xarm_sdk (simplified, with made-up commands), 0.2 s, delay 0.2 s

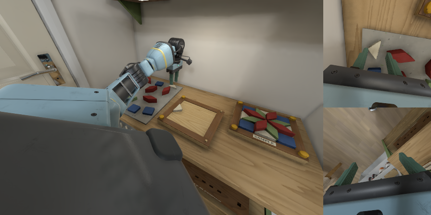R 411 -132 1062, 0 0 -100, 0 100 0, 110. L 506 677 881, 1 -1 -100, -85 -52 0, 47. Base. Head 68 39. Camera 181 80 1202, 29 72 -63, 93 -37 0
right.set_servo_cartesian([411.5, -131.8, 1061.7, 180.0, 0.0, 180.0])
right.set_gripper_position(850)
left.set_servo_cartesian([506.0, 677.1, 881.5, -179.8, -0.6, -58.6])
left.set_gripper_position(362)
base.move(0.0, 0.0, 0.0)
head.move(68.2, 38.8)

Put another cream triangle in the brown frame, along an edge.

right.set_servo_cartesian([411.5, -131.8, 1061.6, 180.0, 0.0, 180.0])
left.set_servo_cartesian([508.0, 687.9, 880.2, -179.4, -0.2, -58.7])
base.move(0.1, 0.0, 0.0)
head.move(68.1, 38.8)
